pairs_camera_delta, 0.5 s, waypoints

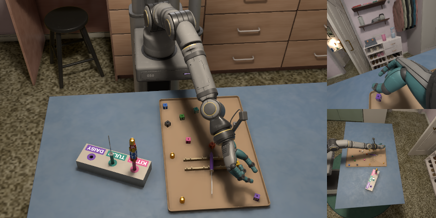R 249 186 1084, 78 62 10, -46 66 -60, 14, tips 13 21 104, 13 58 105, 5 36 62. Base. Camera 1852, 0 -70 -71

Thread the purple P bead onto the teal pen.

position x=-1 y=+52 z=+54 rotation rx=-3.5 ry=-1.8 rz=-4.8 grip=-1 thumb thumb_x=+0 thumb_y=+1 thumb_z=+0 index index_x=+0 index_y=+0 index_z=+0 middle middle_x=+0 middle_y=+0 middle_z=+1 | base forward=+0 left=+0 turn_left=+0.0
